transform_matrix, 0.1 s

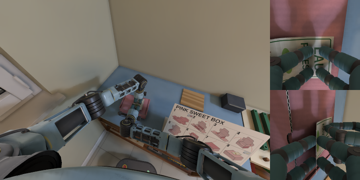R 471 55 93, 82 -12 -56, 55 -8 83, 0, tips 19 -4 130, 19 10 130, -19 10 130, -19 -4 130. L 549 44 84, 4 0 -100, 99 -15 4, 7, tips 19 13 129, 19 -10 129, -19 -10 128, -19 9 129. Base. Head 9 52. Camera 128 12 745, 61 9 -78, 15 -99 0
right matrix: 0.143 0.553 0.821 0.471 0.990 -0.082 -0.117 0.055 0.003 0.829 -0.559 0.093; gripper: 0.000; thumb: 0.019 -0.004 0.130; index: 0.019 0.010 0.130; middle: -0.019 0.010 0.130; ring: -0.019 -0.004 0.130
left matrix: 0.151 0.988 0.040 0.549 0.989 -0.151 -0.003 0.044 0.003 0.040 -0.999 0.084; gripper: 0.007; thumb: 0.019 0.013 0.129; index: 0.019 -0.010 0.129; middle: -0.019 -0.010 0.128; ring: -0.019 0.009 0.129
base: 0.000 0.000 0.000
head: 0.149 0.900

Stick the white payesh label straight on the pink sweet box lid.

right matrix: 0.143 0.553 0.821 0.471 0.990 -0.083 -0.116 0.055 0.003 0.829 -0.559 0.094; gripper: 0.014; thumb: 0.019 -0.015 0.131; index: 0.019 0.017 0.131; middle: -0.019 0.017 0.131; ring: -0.019 -0.015 0.131
left matrix: 0.150 0.988 0.034 0.548 0.989 -0.149 -0.006 0.045 -0.001 0.034 -0.999 0.079; gripper: 0.019; thumb: 0.019 0.019 0.133; index: 0.019 -0.017 0.131; middle: -0.019 -0.017 0.131; ring: -0.019 0.017 0.131
